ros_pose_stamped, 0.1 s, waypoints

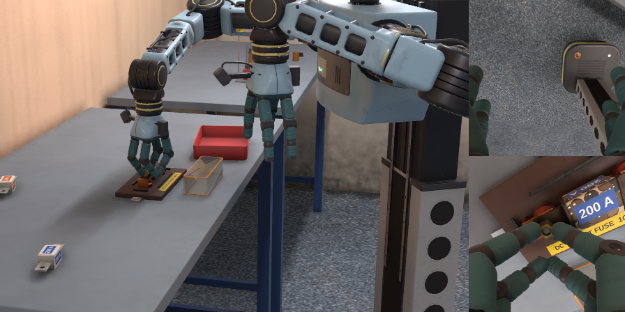R 493 -134 905, 0 0 -100, -82 -58 0, 8, tips 19 -12 130, 19 12 130, -19 6 129, -19 -5 128. L 362 360 1106, 0 0 -100, 0 -100 0, 112, tips 19 66 131, 19 -66 131, -19 -66 131, -19 66 131. Base. Camera 710 1543 1466, -23 -93 -30, -97 24 0
right_pose: {position: {x: 0.4934, y: -0.1344, z: 0.9048}, orientation: {x: 0.888, y: -0.460, z: -0.001, w: 0.000}}
right_gripper: {position: 0.0078}
right_thumb: {thumb_x: 0.0187, thumb_y: -0.0121, thumb_z: 0.1302}
right_index: {index_x: 0.0186, index_y: 0.0119, index_z: 0.1303}
right_middle: {middle_x: -0.0186, middle_y: 0.0062, middle_z: 0.1286}
right_ring: {ring_x: -0.0186, ring_y: -0.0054, ring_z: 0.1284}
left_pose: {position: {x: 0.3620, y: 0.3600, z: 1.1056}, orientation: {x: -1.000, y: 0.000, z: 0.001, w: 0.000}}
left_gripper: {position: 0.1117}
left_thumb: {thumb_x: 0.0186, thumb_y: 0.0661, thumb_z: 0.1310}
left_index: {index_x: 0.0186, index_y: -0.0661, index_z: 0.1311}
left_middle: {middle_x: -0.0186, middle_y: -0.0661, middle_z: 0.1311}
left_ring: {ring_x: -0.0186, ring_y: 0.0661, ring_z: 0.1310}
base: {forward: 0.0000, left: 0.0000, turn_left: 0.000}

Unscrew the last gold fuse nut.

right_pose: {position: {x: 0.4937, y: -0.1344, z: 0.9051}, orientation: {x: 0.878, y: -0.479, z: 0.002, w: -0.002}}
right_gripper: {position: 0.0000}
right_thumb: {thumb_x: 0.0187, thumb_y: -0.0111, thumb_z: 0.1302}
right_index: {index_x: 0.0186, index_y: 0.0128, index_z: 0.1303}
right_middle: {middle_x: -0.0186, middle_y: 0.0072, middle_z: 0.1286}
right_ring: {ring_x: -0.0186, ring_y: -0.0044, ring_z: 0.1284}
left_pose: {position: {x: 0.3614, y: 0.3593, z: 1.1057}, orientation: {x: -1.000, y: 0.000, z: 0.000, w: 0.001}}
base: {forward: 0.0000, left: -0.0001, turn_left: -0.001}
